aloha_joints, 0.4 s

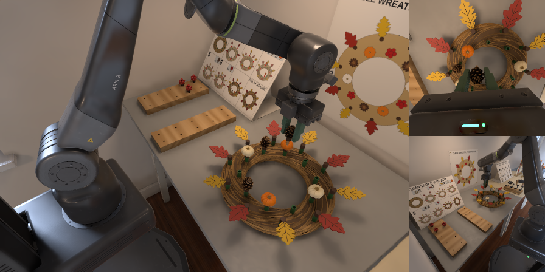R joints 20 40 74 0 65 -11, 568 -258 157, 0 1 -100, -15 -99 -1, 31. Torso joints 425. Base. Camera 71 -503 618, 46 58 -67, 77 -64 -3
[0.342, 0.704, 1.299, -0.001, 1.126, -0.191, 0.28, 0.425, 0.000, 0.000, 0.000]

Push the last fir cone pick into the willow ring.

[0.477, 0.834, 1.124, -0.004, 1.168, -0.324, 0.00, 0.425, 0.000, 0.000, 0.000]
